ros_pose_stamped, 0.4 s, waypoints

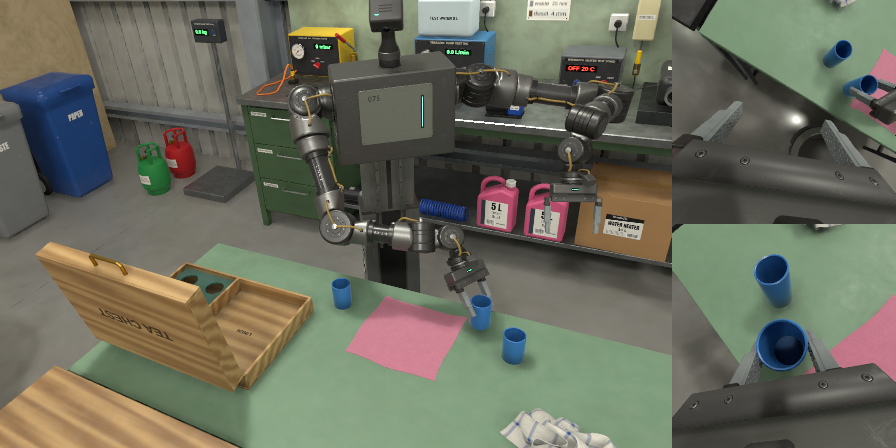R 531 143 85, 57 27 -77, 43 -90 0, 56. L 462 404 258, 41 -12 -90, -27 -96 1, 110. Base. Camera 1660 -265 1102, -85 3 -52, 9 99 -9
right_pose: {position: {x: 0.5310, y: 0.1429, z: 0.0851}, orientation: {x: -0.918, y: -0.206, z: -0.330, w: 0.074}}
right_gripper: {position: 0.0564}
left_pose: {position: {x: 0.4621, y: 0.4039, z: 0.2579}, orientation: {x: 0.967, y: -0.130, z: 0.218, w: 0.032}}
left_gripper: {position: 0.1100}
base: {forward: 0.0000, left: 0.0000, turn_left: 0.000}

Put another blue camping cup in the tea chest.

right_pose: {position: {x: 0.5310, y: 0.1426, z: 0.1705}, orientation: {x: -0.918, y: -0.206, z: -0.330, w: 0.074}}
right_gripper: {position: 0.0504}
left_pose: {position: {x: 0.4616, y: 0.4039, z: 0.2583}, orientation: {x: 0.967, y: -0.130, z: 0.218, w: 0.032}}
